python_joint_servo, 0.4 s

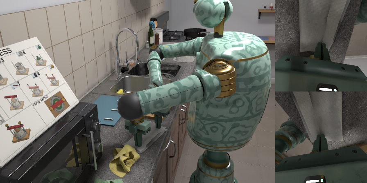R joints 84 21 -115 119 92 -82 60, 295 -62 21, -2 1 -100, 92 -38 -2, 2. L joints 85 30 -113 112 97 -82 -3, 363 116 23, -1 1 -100, -93 37 2, 4. Torso joints 429. Base. Camera 128 1126 726, 20 -90 -39, -98 -21 -4
right.servo_j([1.471, 0.372, -2.007, 2.083, 1.610, -1.437, 1.040])
right.gripper.move(0.002)
left.servo_j([1.489, 0.526, -1.964, 1.948, 1.691, -1.429, -0.045])
left.gripper.move(0.004)
torso.move(0.429)
base.move(0.000, 0.000, 0.000)

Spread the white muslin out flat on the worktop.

right.servo_j([1.466, 0.371, -2.009, 2.080, 1.603, -1.436, 1.041])
right.gripper.move(0.006)
left.servo_j([1.483, 0.525, -1.965, 1.945, 1.683, -1.426, -0.046])
left.gripper.move(0.007)
